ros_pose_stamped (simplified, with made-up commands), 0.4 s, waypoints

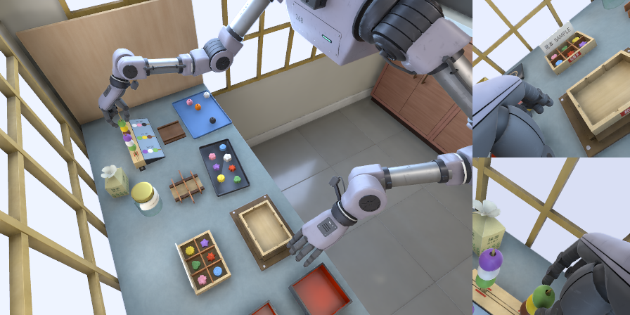R 672 -288 941, -1 13 -99, 100 10 0, 16, tips 14 24 125, 22 66 126, 5 45 63, -12 42 56, -28 39 51. L 307 399 906, 0 0 -100, -100 0 0, 96, tips 15 12 123, 26 -105 124, 5 -106 125, -16 -106 122, -40 -102 103. Base. Camera 598 536 1654, -26 -53 -81, -88 47 -2
right_pose: {position: {x: 0.6716, y: -0.2881, z: 0.9410}, orientation: {x: -0.670, y: -0.739, z: -0.043, w: 0.049}}
right_gripper: {position: 0.0163}
right_thumb: {thumb_x: 0.0143, thumb_y: 0.0240, thumb_z: 0.1246}
right_index: {index_x: 0.0221, index_y: 0.0659, index_z: 0.1261}
right_middle: {middle_x: 0.0050, middle_y: 0.0446, middle_z: 0.0629}
right_ring: {ring_x: -0.0117, ring_y: 0.0419, ring_z: 0.0559}
right_little: {little_x: -0.0275, little_y: 0.0391, little_z: 0.0510}
left_pose: {position: {x: 0.3069, y: 0.3988, z: 0.9065}, orientation: {x: 0.707, y: -0.707, z: 0.001, w: 0.001}}
left_gripper: {position: 0.0960}
left_thumb: {thumb_x: 0.0151, thumb_y: 0.0120, thumb_z: 0.1231}
left_index: {index_x: 0.0259, index_y: -0.1054, index_z: 0.1244}
left_middle: {middle_x: 0.0050, middle_y: -0.1062, middle_z: 0.1253}
left_ring: {ring_x: -0.0161, ring_y: -0.1063, ring_z: 0.1217}
left_little: {little_x: -0.0397, little_y: -0.1020, little_z: 0.1032}
base: {forward: 0.0000, left: 0.0000, turn_left: 0.000}

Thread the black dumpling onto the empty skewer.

right_pose: {position: {x: 0.6523, y: -0.2856, z: 0.9843}, orientation: {x: -0.673, y: -0.736, z: -0.043, w: 0.049}}
right_gripper: {position: 0.0295}
right_thumb: {thumb_x: 0.0153, thumb_y: 0.0155, thumb_z: 0.1246}
right_index: {index_x: 0.0233, index_y: 0.0772, index_z: 0.1261}
right_middle: {middle_x: 0.0050, middle_y: 0.0435, middle_z: 0.0720}
right_ring: {ring_x: -0.0115, ring_y: 0.0400, ring_z: 0.0645}
right_little: {little_x: -0.0273, little_y: 0.0373, little_z: 0.0578}
left_pose: {position: {x: 0.3067, y: 0.3987, z: 0.9065}, orientation: {x: 0.707, y: -0.707, z: 0.001, w: 0.001}}
left_thumb: {thumb_x: 0.0150, thumb_y: 0.0119, thumb_z: 0.1231}
